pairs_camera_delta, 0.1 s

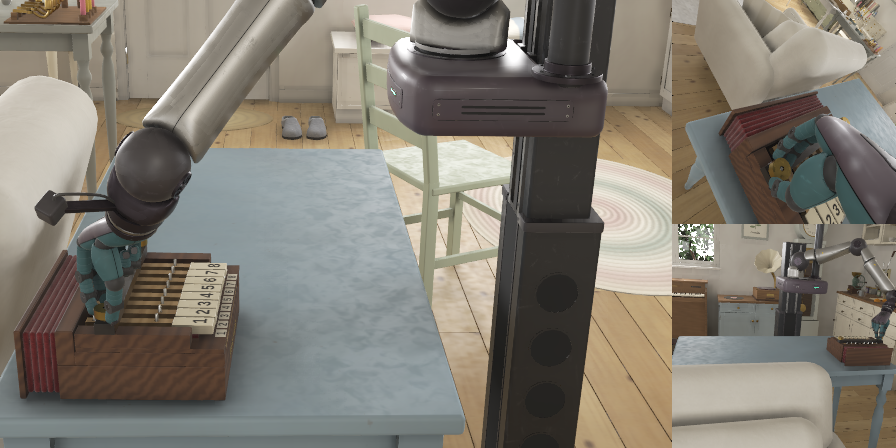R -272 99 1188, -4 93 36, -57 -32 76, 19, tips 15 29 124, 24 63 125, 6 63 125, -10 43 56, -22 42 51. Base. Camera 1431, 2 -93 -36

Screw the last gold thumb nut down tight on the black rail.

position x=+1 y=-1 z=+0 rotation rx=-0.9 ry=+29.3 rz=+10.8 grip=-15 thumb thumb_x=+1 thumb_y=+5 thumb_z=-2 index index_x=+0 index_y=-3 index_z=-1 middle middle_x=+0 middle_y=-2 middle_z=-1 ring ring_x=+0 ring_y=+0 ring_z=+0 little little_x=+0 little_y=+0 little_z=+0 | base forward=+0 left=+0 turn_left=+0.0
